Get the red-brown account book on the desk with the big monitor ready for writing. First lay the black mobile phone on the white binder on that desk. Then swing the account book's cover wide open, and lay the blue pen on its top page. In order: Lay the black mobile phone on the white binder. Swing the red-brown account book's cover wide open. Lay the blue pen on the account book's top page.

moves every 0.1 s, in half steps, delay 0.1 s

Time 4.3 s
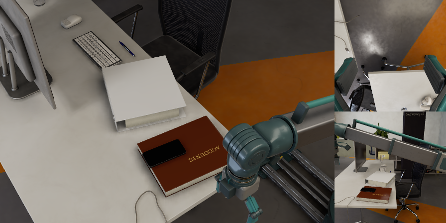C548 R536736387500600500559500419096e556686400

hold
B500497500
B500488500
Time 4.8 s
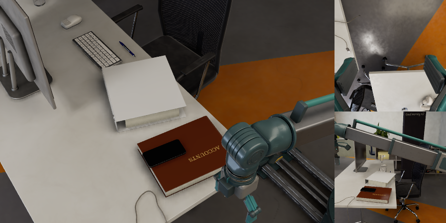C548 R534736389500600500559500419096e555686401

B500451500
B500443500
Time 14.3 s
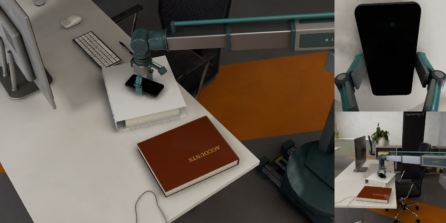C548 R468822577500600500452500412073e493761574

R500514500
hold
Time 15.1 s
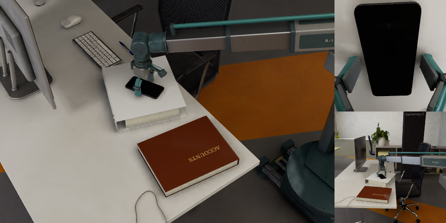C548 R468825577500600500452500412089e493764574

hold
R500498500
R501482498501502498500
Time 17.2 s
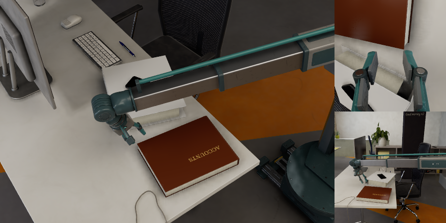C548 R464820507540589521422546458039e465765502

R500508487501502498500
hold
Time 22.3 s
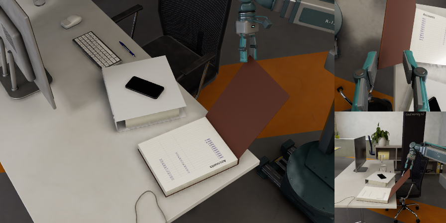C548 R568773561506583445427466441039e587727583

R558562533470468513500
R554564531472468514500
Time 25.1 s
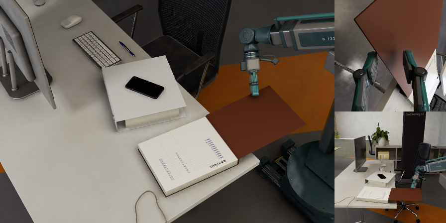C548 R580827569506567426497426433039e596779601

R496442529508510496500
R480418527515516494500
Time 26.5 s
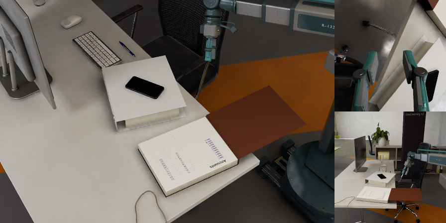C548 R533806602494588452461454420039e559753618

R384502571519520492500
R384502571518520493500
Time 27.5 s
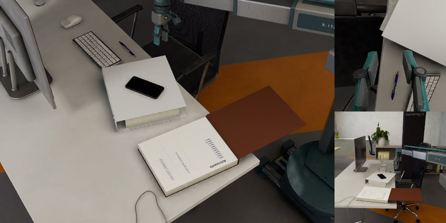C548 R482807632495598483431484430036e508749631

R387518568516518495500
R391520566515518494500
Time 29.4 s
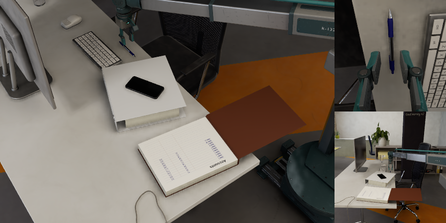C548 R444828657500600500419500442030e467768647

R496550502
R499536502
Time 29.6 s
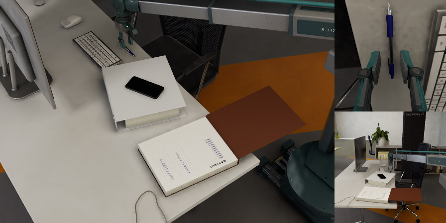C548 R443834658500600500419500441030e466774648

R500520500
hold
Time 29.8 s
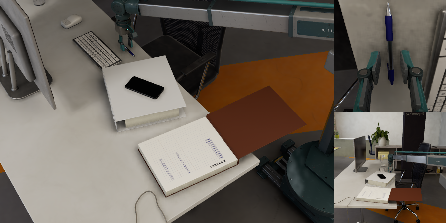C548 R443838658500600500419500441030e466777648

R500502500
hold
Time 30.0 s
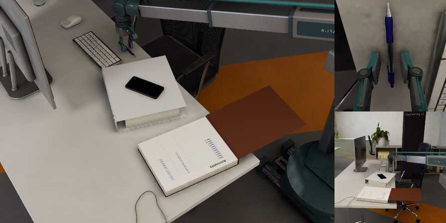C548 R443839658500600500419500441030e466778648

hold
R500500500500500500470
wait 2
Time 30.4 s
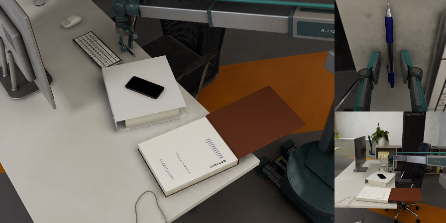C548 R443839658500600500419500441030e466778648

hold
hold
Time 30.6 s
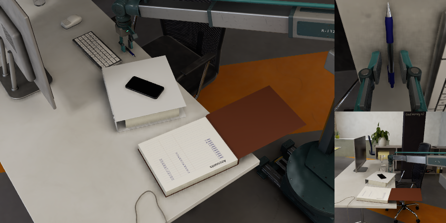C548 R443839658500600500419500441023e466778648

hold
hold
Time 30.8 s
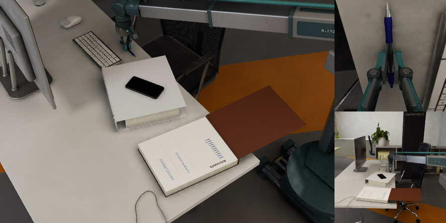C548 R443839658500600500419500441009e466778648

hold
R500488500
R500470500
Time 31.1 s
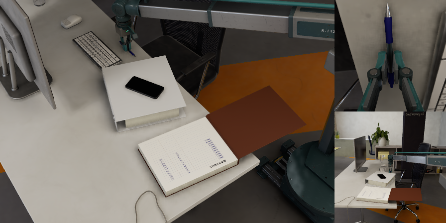C548 R443839658500600500419500441008e466778648

R500440500
R501410498
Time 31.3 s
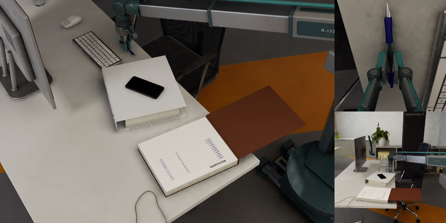C548 R443837658500600500419500441008e466776648

R505392486
R514386465
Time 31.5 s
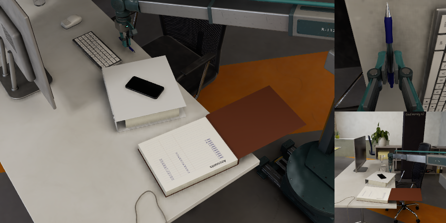C548 R443831658500600500419500441008e466770648

R525408436
R537442408
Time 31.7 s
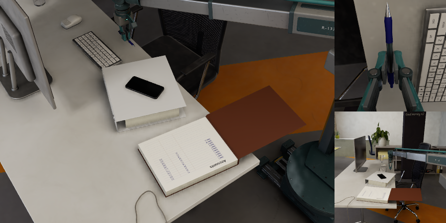C548 R444820656500600500419500441008e467761646

R545476386
R549494377
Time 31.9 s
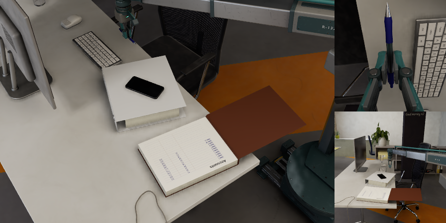C548 R447814649500600500419500441008e470755640

R549500374
R551500376
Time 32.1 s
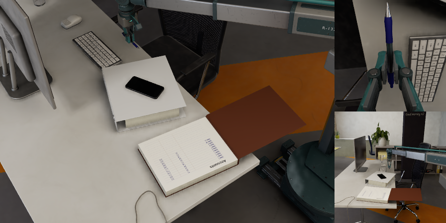C548 R451813638500600500419500441008e475754630

R549500374
R549500374
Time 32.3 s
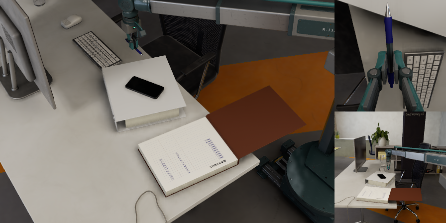C548 R456813628500600501419500441008e480754620

R549500374
R549502374
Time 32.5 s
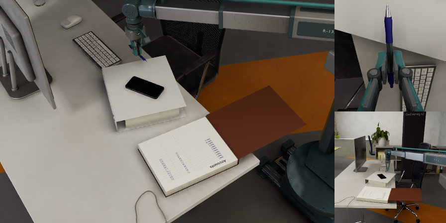C548 R460813617500600501419500441008e485754610

R551502376
R551500376
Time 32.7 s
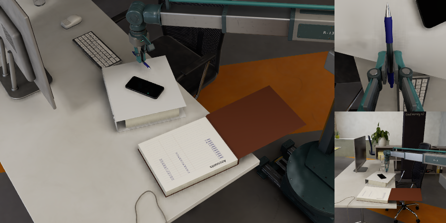C548 R465813606500600501419500441008e489754600

R549500374
R549500374
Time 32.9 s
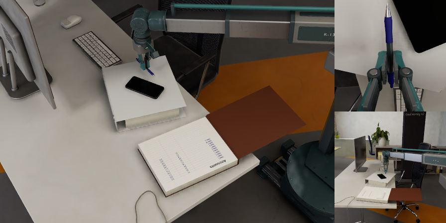C548 R470813595500600501419500441008e494754590

R548500376
R548500376
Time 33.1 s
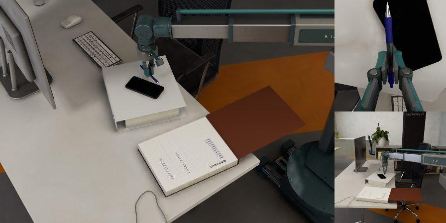C548 R474813584500600501419500441008e499754580

R549500374
R549502374
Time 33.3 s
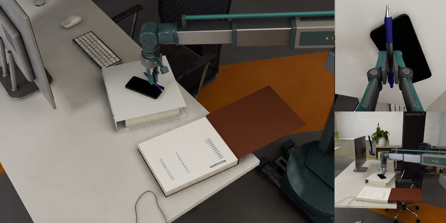C548 R478813573500600501419500441008e503754571

R551500376
R551500376
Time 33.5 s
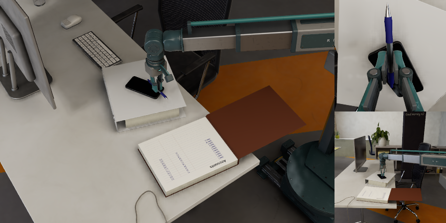C548 R483813562500600501419500441008e508754561

R551500376
R549502374
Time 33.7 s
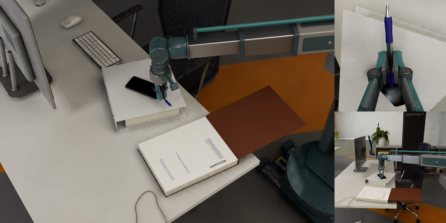C548 R488813551500600501419500441008e513754552

R549504374
R548508376
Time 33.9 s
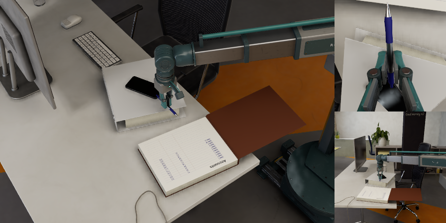C548 R492813541500600501419500441008e517754542

R549518377
R547530380
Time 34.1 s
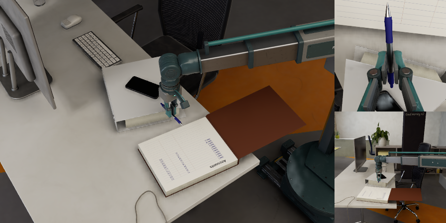C548 R497814530500600501419500441008e521754533

R545544386
R541554396
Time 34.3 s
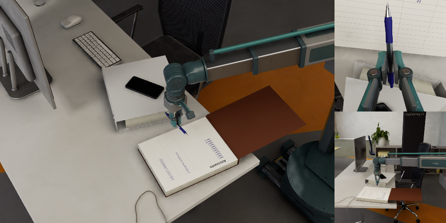C548 R501816519500600501419500441008e525756524

R534556411
R526548435
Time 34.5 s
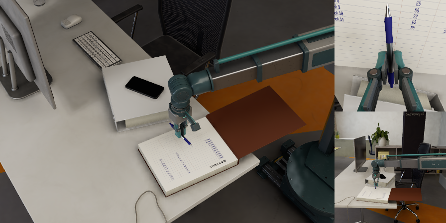C548 R505821510500600501419500441008e529760516

R516532459
R509516482
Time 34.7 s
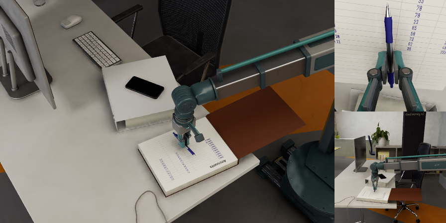C548 R508825503500600501419500441008e531764510

hold
hold
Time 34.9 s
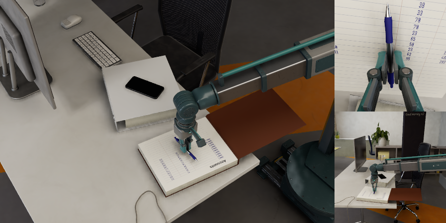C548 R509827501500600500419500441008e532766508

hold
R500508500
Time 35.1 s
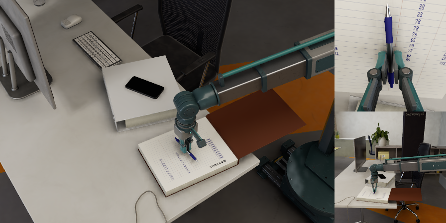C548 R509827501500600500419500441008e532766508

R500516500
R500522500
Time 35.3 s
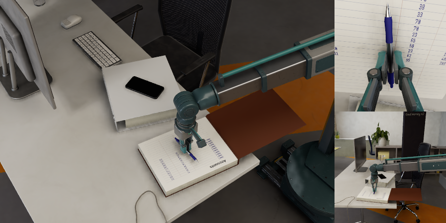C548 R509828501500600500419500441008e532766508

R498520499
hold
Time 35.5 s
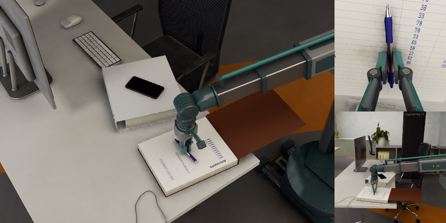C548 R509830501500600500419500441008e532768508

R500506500
hold
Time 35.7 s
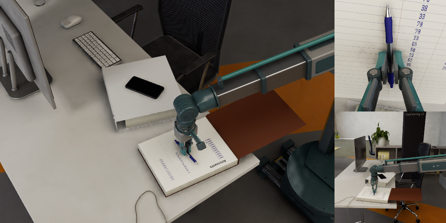C548 R509831500500600500419500441008e532769508

hold
R500502500500500500520
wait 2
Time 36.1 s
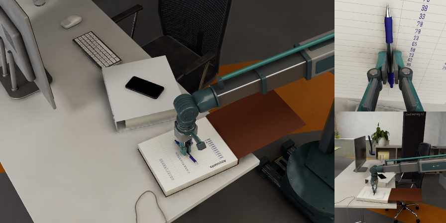C548 R509831500500600500419500441008e532769508

hold
hold
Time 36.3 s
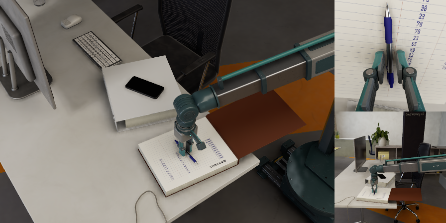C548 R509831500500600500419500441023e532769508

hold
R502490501
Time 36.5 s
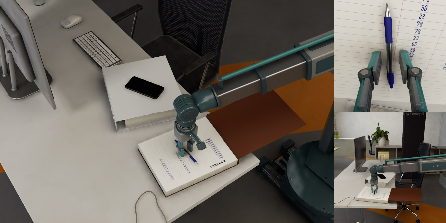C548 R509831500500600500419500441028e532769508

R502472501
R505444494
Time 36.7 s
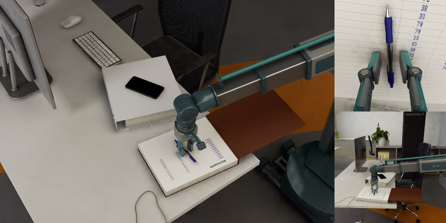C548 R509830500500600500419500441028e532769508

R512416481
R521398468
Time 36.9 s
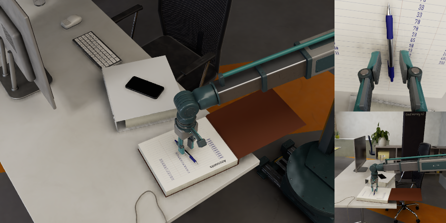C548 R509825500500600500419500441028e532766508

R528394459
R528408459
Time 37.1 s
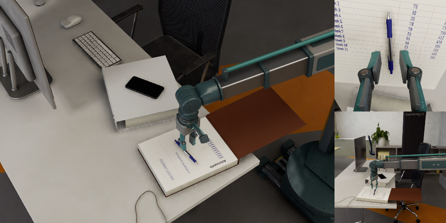C548 R511816497500600500419500441028e534758506

R524430465
R515456476
